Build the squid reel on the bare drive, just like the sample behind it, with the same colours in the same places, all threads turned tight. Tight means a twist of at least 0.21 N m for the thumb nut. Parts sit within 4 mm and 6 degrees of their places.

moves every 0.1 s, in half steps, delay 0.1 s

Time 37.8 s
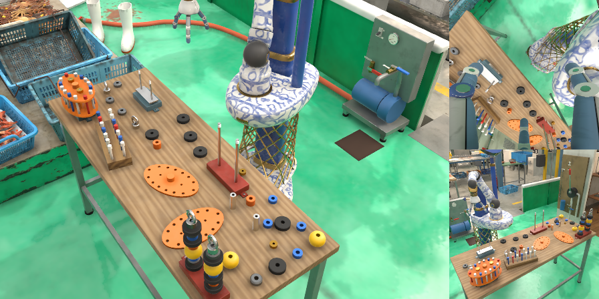C542 R465751725500600500584500446142t500418647i571541647m429541647e544690739

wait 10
R500496500t500506500i495497500m505497500
R500492500t500512500i490494500m510494500
Rt500511500i490494500m510494500
Rt500509499i491495499m509495499
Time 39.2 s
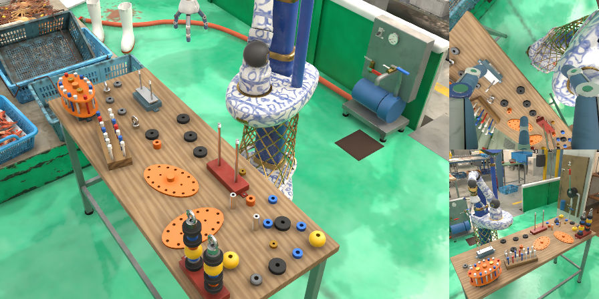C542 R465750725501600500584500446130t500427647i563536647m437536647e544690739

Rt500506500i491495500m509495500
Rt500505500i490495500m510495500
Rt500506500i490494500m510494500
Rt500507500i490494500m510494500
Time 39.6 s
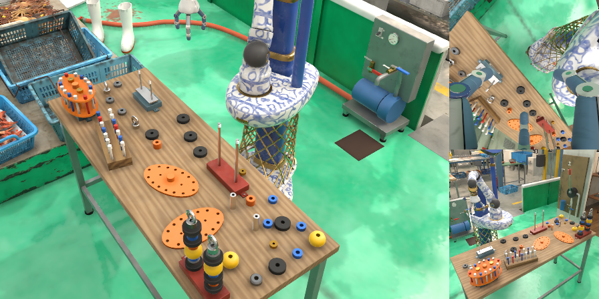C542 R465750725500600500584500446108t500435647i552530647m448530647e544690739

Rt500508500i490494500m510494500
R500496500t500508500i490494500m510494500
R500484500t500508500i490494500m510494500e500486500
R500468500t500508500i490494500m510494500e500468500
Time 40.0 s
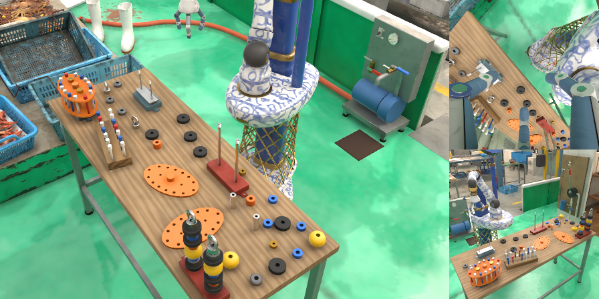C542 R465749725501600500584500446083t500445647i540523647m460523647e544690739

R500454500t500509500i489494500m511494500e500456500
R500446500t500510500i490494500m510494500e499454499
R500448500t500512500i495497500m505497500e499456499
R499454499t500512500i496498500m504498500e499456499
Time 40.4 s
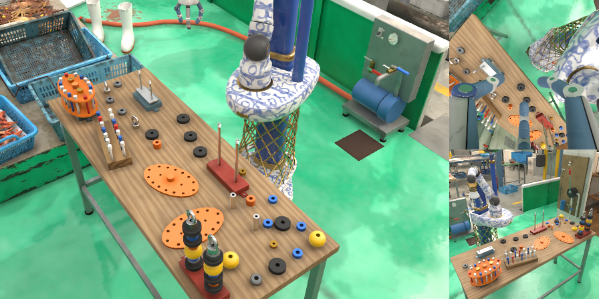C542 R465739725500600500584500446057t500456647i529517647m471517647e544682739

R499458499t500512500e500456500
R500460500t500504499i492495498m508495498e500456500
R500468500t500511496i482490493m518490493e501458501
R500482500t500502500i501500500m499500500e501472501
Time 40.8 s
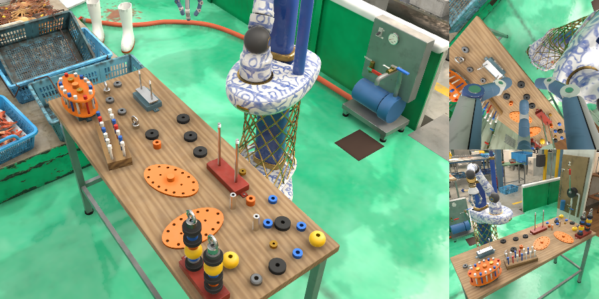C542 R465730725500600500584500446041t500468646i523513646m477513646e544673739

hold
hold
hold
hold
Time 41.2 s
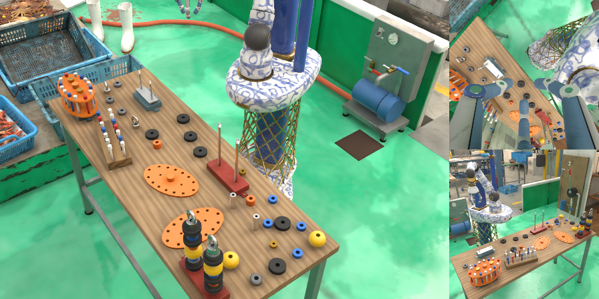C542 R465729725500600500584500446042t500470647i525514646m475514646e544670739

hold
B504503493
B512510480
B523518463
B532524448
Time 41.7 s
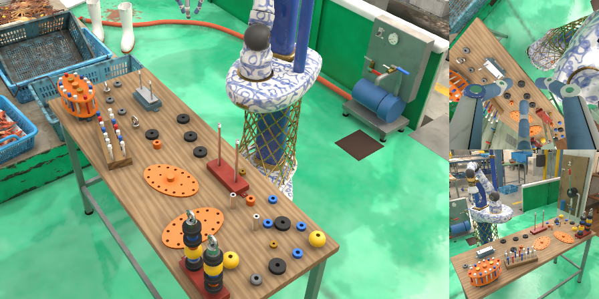C542 R466729725501600500583500444044t500470647i526515647m474515647e545670737

R501500496 B539528437
B542531430
B543532429
B541530433
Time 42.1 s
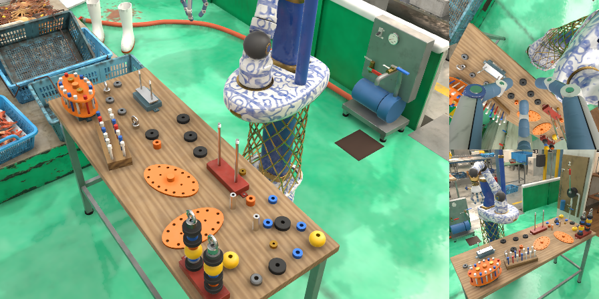C542 R471729719501600500572500431044t500470647i526515647m474515647e551670717

B537527441
B529521453
B519515468
B508507485
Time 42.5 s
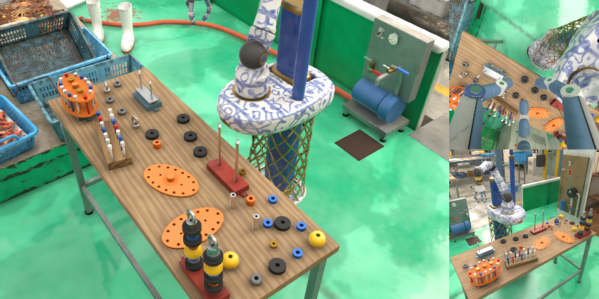C542 R474729712501600500559500419044t500470647i526515647m474515647e553670697

hold
hold
hold
hold
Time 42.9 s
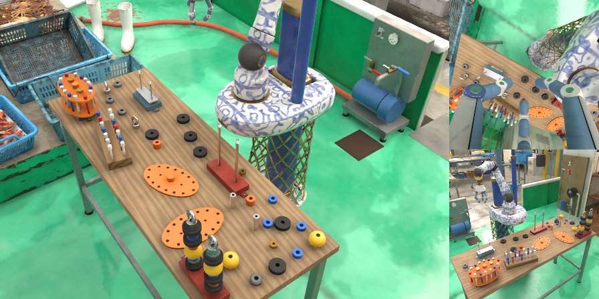C542 R475729712501600500557500418044t500470647i526515647m474515647e553670694

hold
hold
R498498499
R490490493502502501500
R475476483508504501500
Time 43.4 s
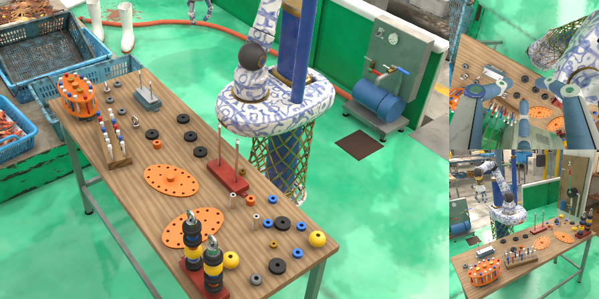C542 R475729711501600500557500418044t500470647i526515647m474515647e553670694

R456460466514506504500
R437446445517506505500
R419434420520508509500
R404430388524508510500
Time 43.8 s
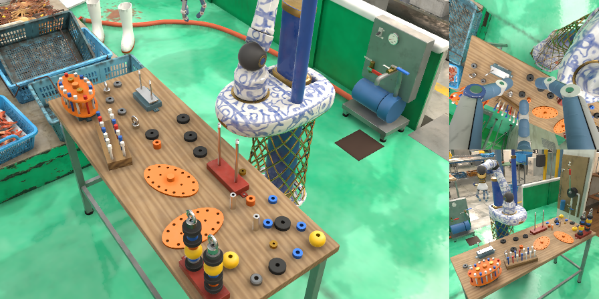C542 R466721705499600509554508416044t500470647i526515647m474515647e547665688

R399434350525506513500
R396448315522502516500
R405468279519500517500
R422492249515498515500
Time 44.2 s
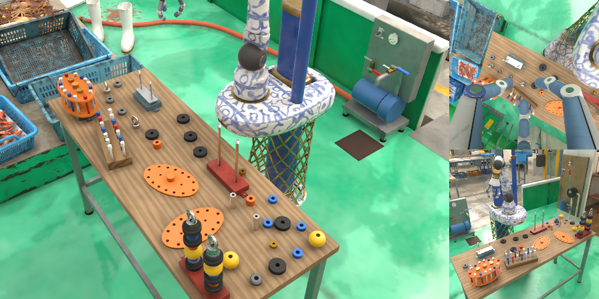C542 R445708677491596526548527417044t500470647i526515647m474515647e531658670

R446520225509494515500
R477544203499490513500
R514564186488488508500e444538365
R558578179478486501500e456548375
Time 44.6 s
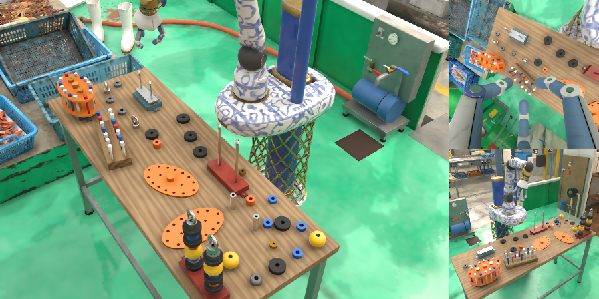C542 R433710622481592533548539421044t500470647i526515647m474515647e514660642

R597584196468488493500e469556385
R629584229465490485500e481558396
R640576275468494478500e487556412
R636566323473496476500e494550428
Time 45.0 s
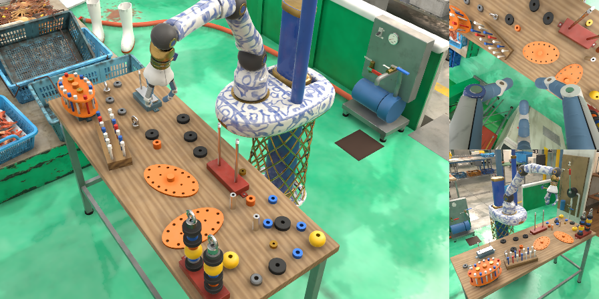C542 R450726559481597516555524420044t500470647i526515647m474515647e507672616

R619552368480498476500e498542445
R595536410485500478500e499532462
R559520447489500485500
R527508477
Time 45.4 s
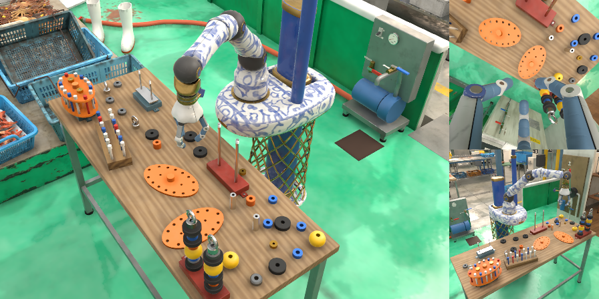C542 R475738529497600503558504418044t500470647i526515647m474515647e506682603

hold
hold
hold
hold
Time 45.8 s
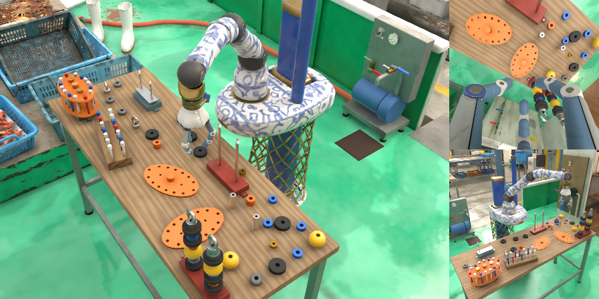C542 R478739526500600500558500419044t500470647i526515647m474515647e506683602

R500498500
R500504500
R499520497
R498542495
R495570491500502500500
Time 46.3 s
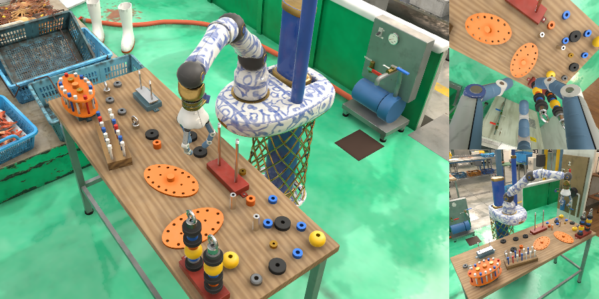C542 R478741526500600500558500419044t500470647i526515647m474515647e506683602

R494590489
R495602487
R495606487
R497608488
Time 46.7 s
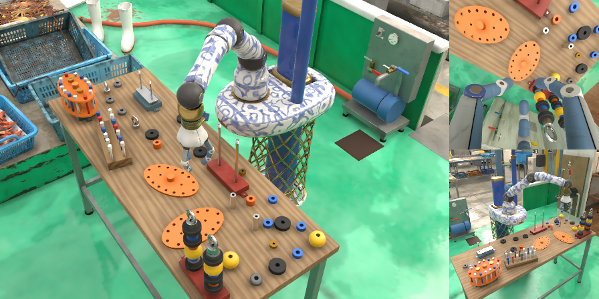C542 R477758524500600500557500418044t500470647i526515647m474515647e505686599

R495608487
R495608487
R495608487
R495608487
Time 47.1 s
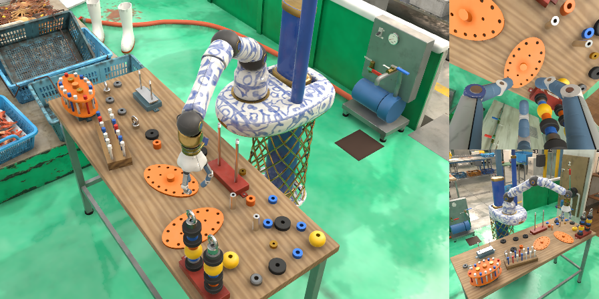C542 R476781521500600501558500418044t500470647i526515647m474515647e502694593

R495606487
R495602487
R496592490
R498570495
